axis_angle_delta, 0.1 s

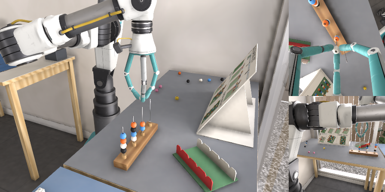R 305 -494 970, 0 0 -100, -26 97 0, 13, tips 0 -15 199, 11 6 199, -10 6 199. Base. Camera 421 -1143 1283, -15 89 -43, 99 16 0

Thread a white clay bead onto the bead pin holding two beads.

position: 0.1 0.1 -0.6; gripper: 0.0; thumb: 0.0 0.7 -0.2; index: -0.7 -0.6 -0.3; middle: 0.7 -0.5 -0.3
base: 0.0 0.0 0.0
